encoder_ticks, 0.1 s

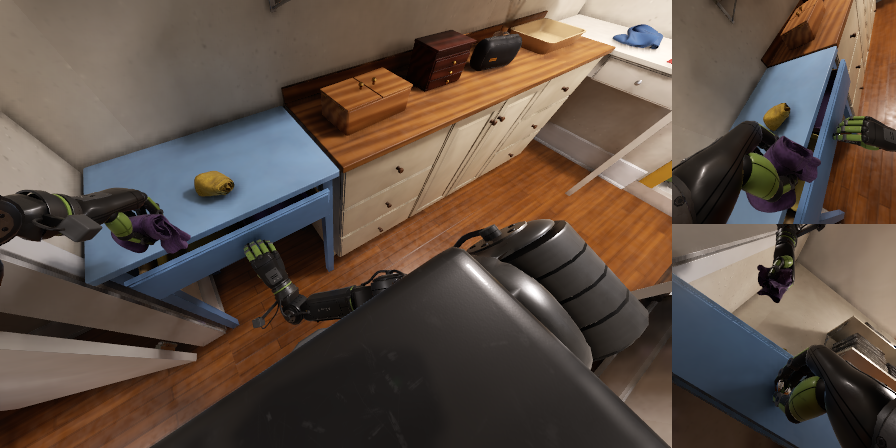R joints 15 3 -68 55 -115 -75 135, 473 19 35, 98 9 -20, 19 3 98, 3, tips 16 36 123, 23 57 125, 5 51 124, -12 52 122, -28 54 109. L joints 49 40 -35 114 62 -87 9, 477 152 250, 0 1 -100, -75 66 1, 15, tips 15 -28 124, 21 -58 126, 4 -59 125, -13 -52 122, -28 -54 109. Torso joints 413. Base. Camera 82 -36 641, 46 -29 -84, -53 -85 0
2218,2087,1275,2678,737,1191,3581,3,16,36,123,23,57,125,5,51,124,-12,52,122,-28,54,109,2604,2504,1654,3342,2754,1057,2145,15,15,-28,124,21,-58,126,4,-59,125,-13,-52,122,-28,-54,109,413,0,0,2048

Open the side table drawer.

2160,2117,1256,2760,720,1164,3534,0,19,64,109,20,40,118,5,46,121,-12,52,122,-28,54,109,2604,2505,1654,3343,2754,1057,2145,12,15,-30,124,21,-56,125,4,-58,125,-12,-52,122,-28,-53,109,413,0,0,2048
